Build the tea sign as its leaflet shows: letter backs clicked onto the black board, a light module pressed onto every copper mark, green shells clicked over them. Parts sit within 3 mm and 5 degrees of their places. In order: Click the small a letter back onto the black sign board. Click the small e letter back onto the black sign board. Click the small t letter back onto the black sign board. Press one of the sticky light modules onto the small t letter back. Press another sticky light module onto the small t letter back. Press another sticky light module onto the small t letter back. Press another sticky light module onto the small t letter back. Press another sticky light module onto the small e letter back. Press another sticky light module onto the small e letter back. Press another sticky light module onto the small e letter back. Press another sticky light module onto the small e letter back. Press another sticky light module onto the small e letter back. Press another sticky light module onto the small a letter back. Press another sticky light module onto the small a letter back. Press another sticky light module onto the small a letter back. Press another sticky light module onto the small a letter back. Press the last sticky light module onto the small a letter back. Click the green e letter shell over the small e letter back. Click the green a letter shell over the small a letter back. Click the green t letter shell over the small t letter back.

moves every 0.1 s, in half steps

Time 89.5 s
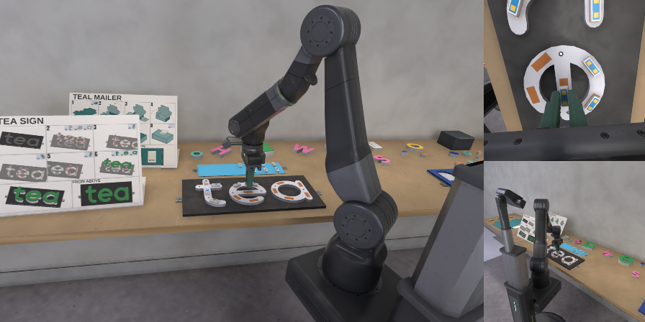C526 R517635476500600500482500598011e551505426

R500532500
R502526498
R502520498500500500500
R502516498
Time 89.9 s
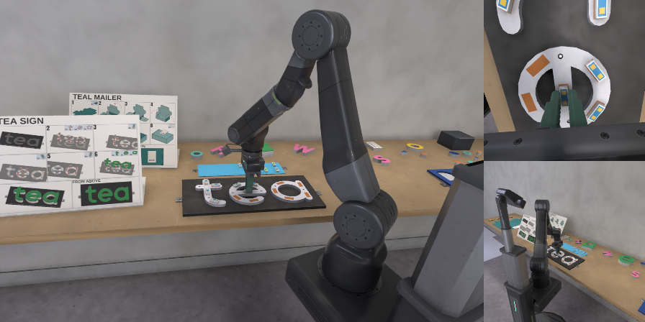C526 R517640476500600500482500598011e548508429

hold
R500506500
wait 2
R500504500
R500504500500500500513
hold
R500502500
hold
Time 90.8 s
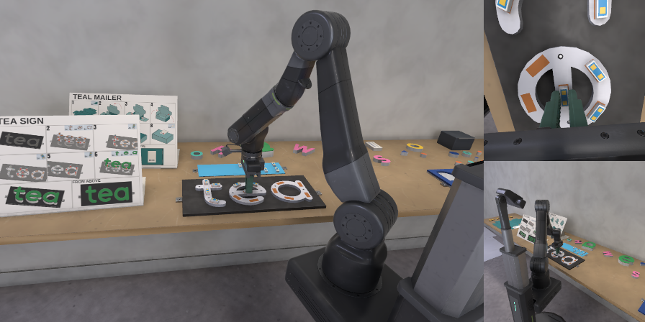C526 R517640476500600500481500598011e547508429

hold
hold
R502498498
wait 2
R500480498
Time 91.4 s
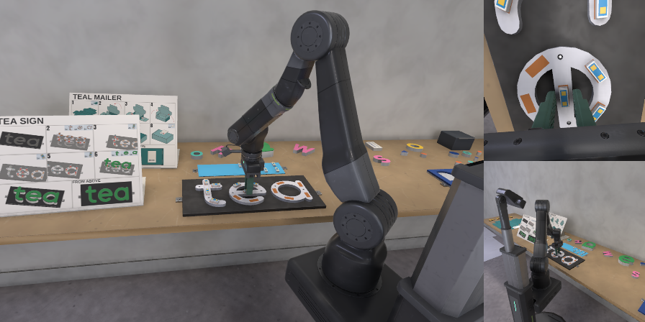C526 R517640476500600500481500598024e547508429

R501462504500504500503
R499460528500522500500
R493472558500546500500
R489490590500570500500
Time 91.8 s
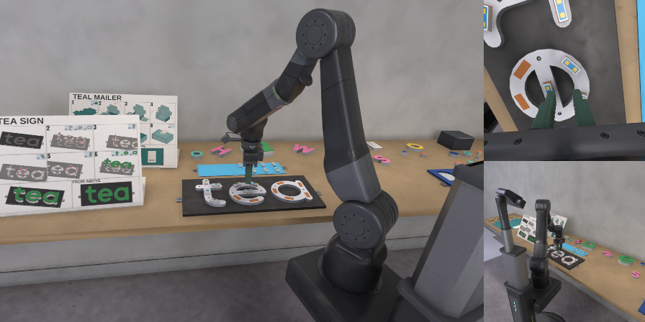C526 R516633485500600500505500600027e550507429

R487502612500584500500
R486506619500592500500
R486506619500594500500
R486506617502592500500
